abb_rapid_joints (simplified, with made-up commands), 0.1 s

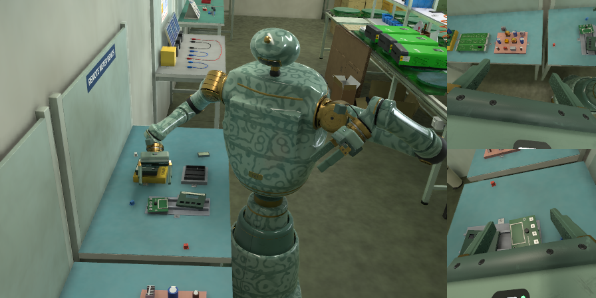R joints -40 38 27 125 101 -51 140, 333 -343 861, 65 51 -57, 62 -79 0, 101. L joints 20 84 22 127 -94 87 -53, 408 303 1201, 51 -53 -67, -85 -44 -30, 110. Torso joints 322. Base. Camera 1434 589 1774, -77 -44 -47, -52 85 5
T_ROB_R: MoveAbsJ [-39.6,38.5,26.9,124.9,100.6,-51.2,139.6], v10, fine, tool0;
T_ROB_R: g_MoveTo 100.9;
T_ROB_L: MoveAbsJ [20.3,84.2,21.6,126.8,-94.0,86.6,-53.3], v10, fine, tool0;
T_ROB_L: g_MoveTo 110.0;
Set_torso [321.9];
Set_base [0.0,0.0,0.0];

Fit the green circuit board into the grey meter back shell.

T_ROB_R: MoveAbsJ [-37.0,35.3,23.8,119.6,101.7,-51.8,132.8], v300, fine, tool0;
T_ROB_R: g_MoveTo 60.9;
T_ROB_L: MoveAbsJ [20.3,84.1,21.7,126.8,-94.0,86.6,-53.4], v10, fine, tool0;
Set_base [0.2,0.1,0.0];
